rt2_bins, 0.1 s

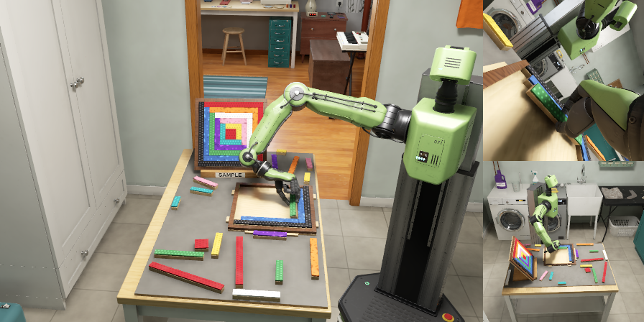R 369 -378 41, 17 49 -85, -46 80 37, 8, tips 15 31 124, 15 63 125, 7 45 63, -10 43 56. Base. Camera 1613 263 946, -72 -50 -47, -57 82 0

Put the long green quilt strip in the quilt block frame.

0 129 130 128 127 127 128 255 128 128 128 128 128 128 128 128 128 128 128 128 128 128 128
